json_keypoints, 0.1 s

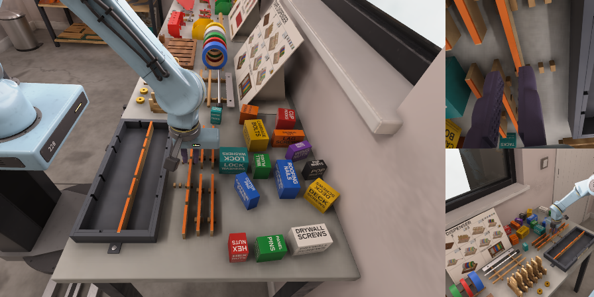R 574 -125 67, 1 0 -100, -100 -1 -1, 15. Base. Camera 630 -509 510, 5 69 -73, 100 -2 6
{"arm": {"points": [573.1, -125.4, 187.2, 591.3, -125.1, 67.3, 556.3, -125.4, 67.1]}, "base": [0.0, 0.0, 0.000]}

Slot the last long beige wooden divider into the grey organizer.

{"arm": {"points": [571.8, -125.3, 171.2, 590.3, -125.3, 51.3, 555.3, -125.7, 51.1]}}
